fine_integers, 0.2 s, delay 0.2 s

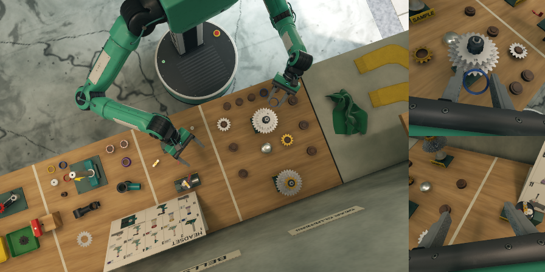R 606 -313 222, 71 30 -64, 40 -91 1, 86. L 566 110 146, 41 -66 -63, -84 -54 1, 42. Base. Camera 652 -290 1457, -8 4 -100, 48 88 0
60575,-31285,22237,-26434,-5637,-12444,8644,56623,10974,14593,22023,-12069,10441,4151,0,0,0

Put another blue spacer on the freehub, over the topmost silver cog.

61521,-41592,24559,-27250,-3340,-13281,8644,60884,5294,17034,22170,-11936,10462,3173,-1,3,4
